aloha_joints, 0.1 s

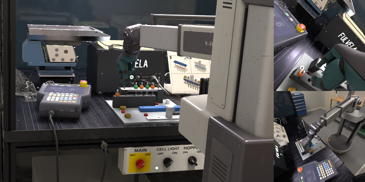R joints -13 85 222 -13 -51 18, 840 168 116, -1 -5 -100, 100 0 -1, 11, tips 15 26 122, 15 69 123, 6 36 87, -8 32 78, -18 32 70. Torso joints 673. Base. Camera -886 638 509, 93 -29 -23, -28 -96 6
[-0.235, 1.492, 0.222, -0.235, -0.891, 0.313, 0.12, 0.015, 0.026, 0.122, 0.015, 0.069, 0.123, 0.006, 0.036, 0.087, -0.008, 0.032, 0.078, -0.018, 0.032, 0.070, 0.673, 0.000, 0.000, 0.000]

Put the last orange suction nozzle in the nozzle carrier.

[-0.254, 1.490, 0.216, -0.201, -0.875, 0.337, 0.11, 0.015, 0.027, 0.122, 0.015, 0.069, 0.123, 0.006, 0.037, 0.086, -0.009, 0.031, 0.078, -0.018, 0.032, 0.071, 0.673, 0.000, 0.000, 0.000]
